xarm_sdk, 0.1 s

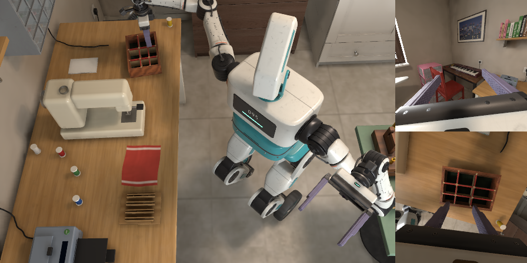R 72 -734 115, -1 0 -100, -57 -82 0, 70. L 345 423 397, 100 1 -7, 2 -99 13, 128. Base. Camera 782 441 1463, -33 -39 -86, -72 69 -5
right.set_servo_cartesian([71.8, -733.9, 114.8, 179.9, 0.3, -34.6])
right.set_gripper_position(467)
left.set_servo_cartesian([344.6, 423.3, 397.3, 118.1, -81.3, 62.7])
left.set_gripper_position(850)
base.move(0.0, 0.0, 0.0)

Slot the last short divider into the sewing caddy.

finish()
